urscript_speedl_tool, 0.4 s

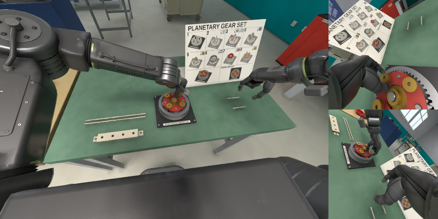R 302 299 266, 0 100 1, -67 -1 74, 25, tips 12 13 105, 12 66 106, 5 36 62, -9 33 55, -18 33 50. L 72 400 347, -1 100 -2, -59 -2 -81, 16, tips 12 -20 105, 12 -59 105, 6 -37 53, -8 -35 48, -18 -35 43. Base. Head -7 57. Camera 481, 0 84 54, 100 0 0

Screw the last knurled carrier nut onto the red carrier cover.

speedl(in_tool([0.000, 0.000, 0.000, 0.00, 0.00, 0.00]), a=5) # right
rq_move(175) # right
set_thumb([0.000, 0.000, 0.000]) # right
set_index([0.000, 0.000, 0.000]) # right
set_middle([0.000, 0.000, 0.000]) # right
set_ring([0.000, 0.000, 0.000]) # right
set_little([0.000, 0.000, 0.000]) # right
speedl(in_tool([-0.003, 0.000, -0.001, 0.02, 0.02, -1.49]), a=5) # left
rq_move(222) # left
set_thumb([0.002, -0.012, 0.000]) # left
set_index([0.000, 0.003, -0.002]) # left
set_middle([0.000, 0.000, 0.018]) # left
set_ring([0.000, 0.003, 0.012]) # left
set_little([0.000, 0.002, 0.015]) # left
set_base([0.000, 0.000, 0.000])
set_head([0.00, 0.00])
